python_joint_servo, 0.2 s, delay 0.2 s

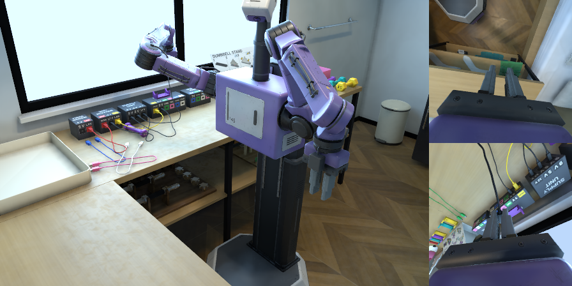R joints 117 24 -115 110 95 -96 12, 23 -661 272, -13 -19 -97, 83 -55 -1, 11. L joints 160 -14 -57 114 49 -81 -41, 330 486 276, 0 0 -100, 0 100 0, 24. Torso joints 682. Base. Camera 1034 918 801, -57 -69 -45, -77 64 0
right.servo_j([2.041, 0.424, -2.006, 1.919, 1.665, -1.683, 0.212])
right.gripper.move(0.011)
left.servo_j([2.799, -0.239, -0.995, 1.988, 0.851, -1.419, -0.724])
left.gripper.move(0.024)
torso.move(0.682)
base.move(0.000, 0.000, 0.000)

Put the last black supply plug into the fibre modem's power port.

right.servo_j([1.973, 0.218, -1.860, 1.897, 1.705, -1.679, 0.222])
right.gripper.move(0.000)
left.servo_j([2.800, -0.239, -0.995, 1.987, 0.851, -1.420, -0.724])
